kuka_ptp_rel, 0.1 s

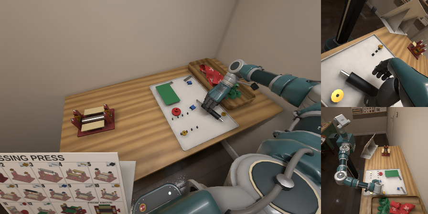R joints 71 82 -89 75 126 -89 -118, 383 -468 860, 0 0 -100, -24 97 0, 56, tips 15 12 125, 21 82 125, 4 82 125, -13 82 122, -27 82 111. Torso joints 672. Base. Head -23 52. Camera 121 -35 1386, 57 -24 -79, -39 -92 0

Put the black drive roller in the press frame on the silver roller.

PTP_REL {A1 4.16, A2 -0.48, A3 -5.94, A4 -0.62, A5 1.18, A6 1.16, A7 -1.08}
GRIP(34.3)
SET_thumb({thumb_x 0.0, thumb_y 1.6, thumb_z 0.0})
SET_index({index_x 0.0, index_y -2.0, index_z -0.8})
SET_middle({middle_x 0.0, middle_y -3.0, middle_z 0.0})
SET_ring({ring_x 0.0, ring_y -2.9, ring_z 0.0})
SET_little({little_x 0.0, little_y -2.0, little_z 0.0})
SET_torso({t1 -2.9})
